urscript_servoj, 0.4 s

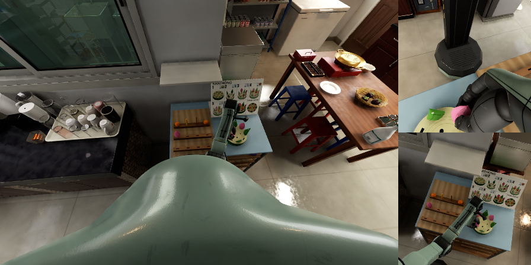R joints 24 26 75 -8 -112 -150, 536 -280 133, 16 -53 -83, -57 64 -52, 4, tips 20 44 149, 31 68 150, 8 67 150, -14 49 74. Torso joints 789. Camera 97 -6 952, 50 -4 -86, -8 -100 0
servoj([0.4205, 0.4531, 1.3128, -0.1332, -1.9471, -2.6262])
rq_move(246)
set_thumb([0.020, 0.044, 0.149])
set_index([0.031, 0.068, 0.150])
set_middle([0.008, 0.067, 0.150])
set_ring([-0.014, 0.049, 0.074])
set_torso([0.789])

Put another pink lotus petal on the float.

servoj([0.4359, 0.6263, 0.9297, -0.1225, -1.9584, -2.6718])
rq_move(255)
set_thumb([0.020, 0.049, 0.147])
set_index([0.031, 0.066, 0.149])
set_middle([0.008, 0.065, 0.149])
